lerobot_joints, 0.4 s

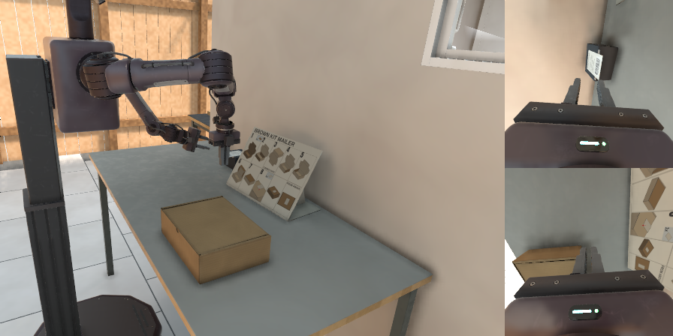R joints 100 32 -112 96 -72 7 63, 495 -141 1002, 0 0 -100, 100 0 0, 8. L joints 72 51 -128 94 37 -43 0, 626 265 946, 94 2 -34, -34 -1 -94, 32. Torso joints 831. Base. Camera -126 -1286 1461, 52 78 -34, 85 -53 6
{"right_j1.pos": 99.9, "right_j2.pos": 31.8, "right_j3.pos": -111.9, "right_j4.pos": 95.6, "right_j5.pos": -72.5, "right_j6.pos": 6.5, "right_j7.pos": 63.1, "right_grip.pos": 7, "left_j1.pos": 72.4, "left_j2.pos": 51.2, "left_j3.pos": -128.0, "left_j4.pos": 93.5, "left_j5.pos": 36.9, "left_j6.pos": -43.1, "left_j7.pos": -0.3, "left_grip.pos": 29, "t1.pos": 831.0, "forward.pos": 0.0, "left.pos": 0.0, "turn_left.pos": 0.0}

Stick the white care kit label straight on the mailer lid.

{"right_j1.pos": 100.0, "right_j2.pos": 31.7, "right_j3.pos": -111.8, "right_j4.pos": 95.5, "right_j5.pos": -72.6, "right_j6.pos": 6.7, "right_j7.pos": 63.1, "right_grip.pos": 8, "left_j1.pos": 70.8, "left_j2.pos": 50.7, "left_j3.pos": -126.5, "left_j4.pos": 92.0, "left_j5.pos": 36.6, "left_j6.pos": -42.3, "left_j7.pos": -0.3, "left_grip.pos": 29, "t1.pos": 828.9, "forward.pos": -0.1, "left.pos": -0.2, "turn_left.pos": 0.0}
